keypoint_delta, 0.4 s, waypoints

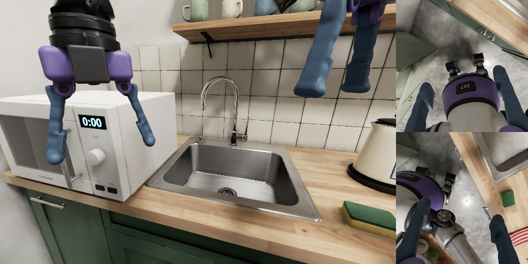R 174 10 215, 0 100 0, 88 0 48, 100. L -130 92 217, 0 100 0, 88 0 48, 100. Camera 1267, 0 32 95, 100 0 0

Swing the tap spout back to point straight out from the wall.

R477529599466489572469487566 L500501500
